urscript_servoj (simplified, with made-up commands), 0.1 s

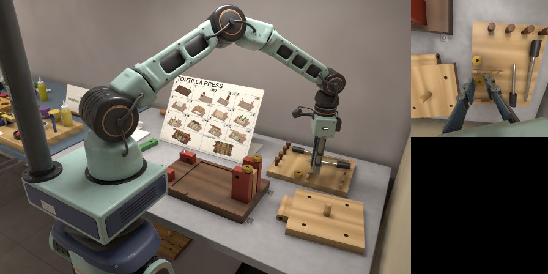R joints 21 59 -29 70 29 58 15, 531 -373 930, 1 0 -100, 93 37 1, 27. Torso joints 431. Base. Camera -441 -556 1500, 75 47 -45, 53 -85 0
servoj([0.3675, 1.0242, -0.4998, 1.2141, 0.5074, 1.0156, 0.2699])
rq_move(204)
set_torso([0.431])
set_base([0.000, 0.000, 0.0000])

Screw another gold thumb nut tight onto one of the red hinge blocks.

servoj([0.3213, 0.9163, -0.4491, 1.3805, 0.4392, 0.9434, 0.0404])
rq_move(255)
